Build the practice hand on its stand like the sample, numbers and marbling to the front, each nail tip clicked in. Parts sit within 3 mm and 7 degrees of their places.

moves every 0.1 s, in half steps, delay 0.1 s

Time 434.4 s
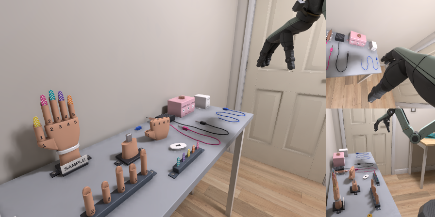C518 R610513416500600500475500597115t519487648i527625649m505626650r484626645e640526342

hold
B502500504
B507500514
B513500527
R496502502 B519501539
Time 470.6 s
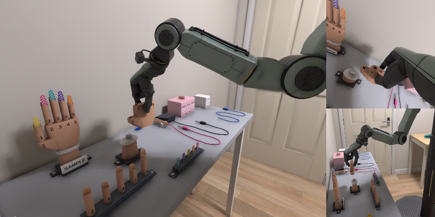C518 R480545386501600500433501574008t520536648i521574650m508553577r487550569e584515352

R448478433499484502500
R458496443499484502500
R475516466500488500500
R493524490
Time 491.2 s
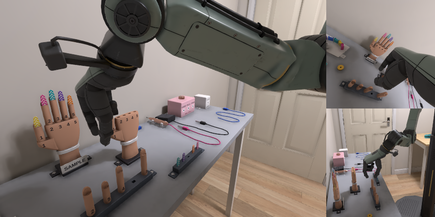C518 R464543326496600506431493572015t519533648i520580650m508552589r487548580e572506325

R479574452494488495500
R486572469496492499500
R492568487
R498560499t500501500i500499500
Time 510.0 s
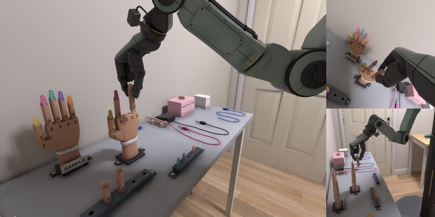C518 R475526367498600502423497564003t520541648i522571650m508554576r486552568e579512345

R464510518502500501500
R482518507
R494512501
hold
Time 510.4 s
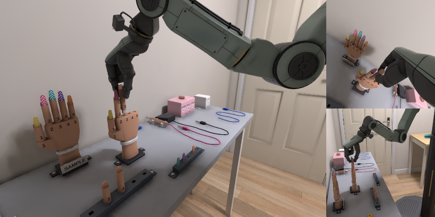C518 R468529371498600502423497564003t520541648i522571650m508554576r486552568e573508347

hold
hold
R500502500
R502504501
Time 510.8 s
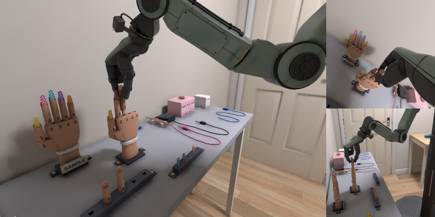C518 R468529371498600502423497564003t520541648i522571650m508554576r486552568e573508347

R502508501
R502510501
R500512500
R500512500499502502500
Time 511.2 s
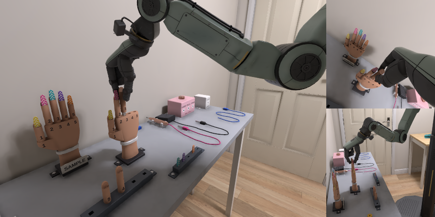C518 R468531371498600502423497564003t520541648i522571650m508554576r486552568e574509347

R500512500
R500510500500500500500
R502508501
hold
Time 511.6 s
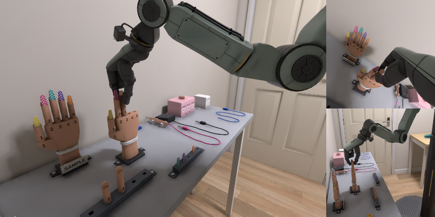C518 R468533371497600502424497564003t520541648i522571650m508554576r486552568e575509347

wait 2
Rt501510497i501490497
Rt500501500i500499500
Rt500499500i500501500
hold
Rt500499500i500501500
hold
Rt500496500i499503500
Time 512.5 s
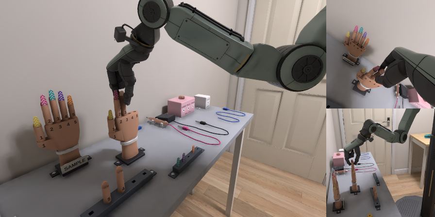C518 R468533371497600502424497564006t519539648i521574650m508554576r486552568e575510347

hold
Ri500503500m500500502r500499502
Rm500498505r501497507
R500492500t500498500i500502500m500496507r501497508
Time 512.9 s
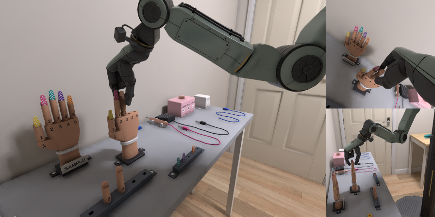C518 R468534371497600502424497564011t519535648i521576650m508554576r486552568e575510347

R500476500i499502500m500499508r500498508
R501456498t500498500
R501442498m500500503r500500503
R513442492t500503500i500496500m499501504r500500502
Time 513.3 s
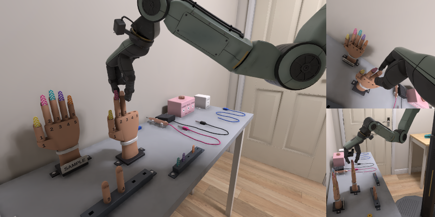C518 R468529371497600502424496564013t519534648i520579650m508552585r486548578e574508347

R536456479t501505500i501494500
R558478466t500504500m500501503
R577500458t500502500i500496499m500500501
R581526459500502500500t500506499i501493498m500500498r500500498
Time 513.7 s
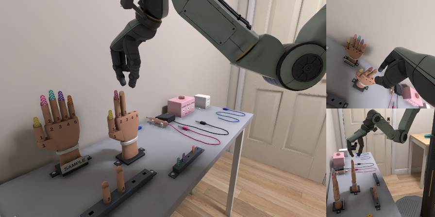C518 R473519368497600502424496564008t520537648i521575650m508552589r486548580e575510345

R575552464502506501500t500501500i500501500m500501500r501500500
R566572472504510501500m500500501
R557584478504512501500r500500501
R550588483505514504500i500501500
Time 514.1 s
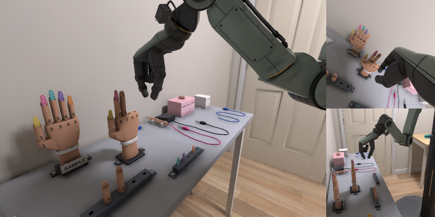C518 R492529359495600504426494567004t520540648i521573650m508553589r487548579e592520340

R548590486505514504500
R546590485505512504500
R545590484505512504500
R541588486503510502500
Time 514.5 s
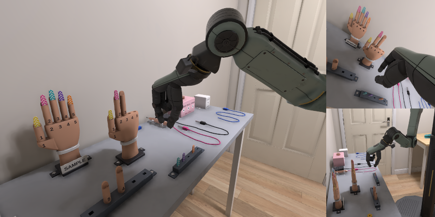C518 R502548356493599508434489574005t519539648i521573650m508552590r487548580e609527339

R533582490503508502500
R522574494
R511564496
R503550500t500502500i500498500
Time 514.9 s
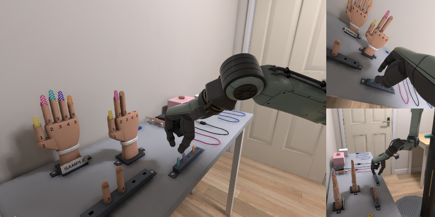C518 R510567354492599511439486578005t519539648i521573650m508552590r487548580e620530338

R500536500t500504500i500496500
R500522500t500504500
R500510500t500504500i500496500
Rt500504500i501496500
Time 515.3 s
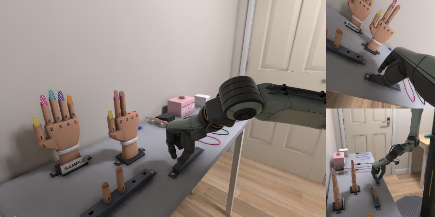C518 R510575353492599511439486578000t520542648i521570650m508552590r487548580e622530339

Ri501496500
Rt500504500i501496500
Rt500504500i500496500
Rt500500499i500498500
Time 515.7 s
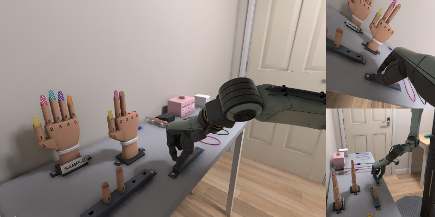C518 R510576353492599511439486578000t520546649i522566650m508552590r487548580e622530339

Rt500505498i500495498m500500498r500500499
R500492500t501510497i502490496m500499496r500500496
R500478500t501513496i502489495
R500458500m500500496r500500496
